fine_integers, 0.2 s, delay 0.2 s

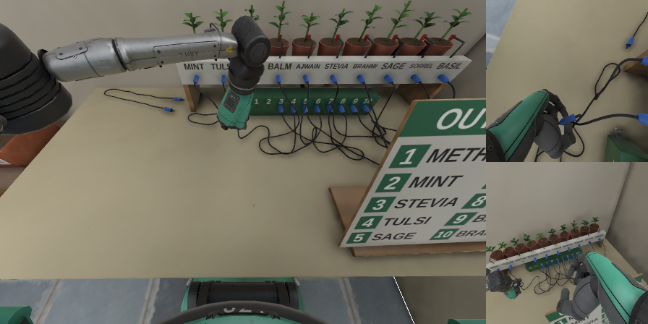R 365 -289 426, 21 61 -76, 83 -52 -20, 14, tips 17 26 106, 17 68 108, 6 43 74, -10 41 66, -22 39 60. L 557 13 78, 52 -26 -81, 55 -63 55, 3, tips 18 -33 106, 18 -57 108, 7 -45 62, -10 -43 56, -22 -42 51. Base. Head 0 43. Camera 171 0 409, 57 0 -82, 0 -100 0
36522,-28929,42567,-22885,-11617,-6713,1431,1677,2619,10598,1748,6766,10801,611,4334,7421,-954,4070,6586,-2152,3928,5986,55664,1325,7836,24202,9990,5466,287,1799,-3348,10648,1844,-5734,10791,653,-4537,6240,-984,-4302,5558,-2176,-4154,5079,0,0,0,11,7495

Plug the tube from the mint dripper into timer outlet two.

36523,-28920,42570,-22879,-11619,-6713,1437,1681,2666,10531,1661,6760,10777,608,4336,7433,-960,3998,6544,-2138,3927,5997,57287,-2907,6015,25076,5902,5008,0,1800,-4048,10348,1944,-5035,10491,655,-4539,6232,-994,-4323,5519,-2126,-4098,5160,6,0,0,3,7489
